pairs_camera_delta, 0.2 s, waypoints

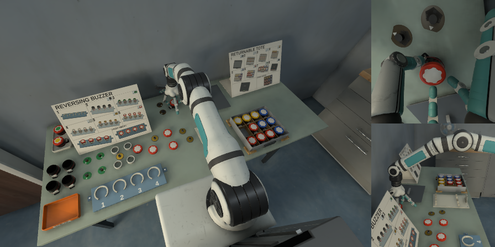R -81 -150 1138, 0 57 82, 84 -45 32, 62, tips 0 -39 147, 113 -37 129, 23 32 147, -23 31 147, -111 -36 131. Base. Camera 1687, 0 -58 -82

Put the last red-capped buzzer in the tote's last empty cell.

position x=+0 y=+0 z=+0 grip=-10 thumb thumb_x=+0 thumb_y=+6 thumb_z=+0 index index_x=+0 index_y=+0 index_z=+1 middle middle_x=-3 middle_y=-5 middle_z=+0 ring ring_x=+4 ring_y=-5 ring_z=+0 little little_x=-2 little_y=-1 little_z=-2 | base forward=+0 left=+0 turn_left=+0.0
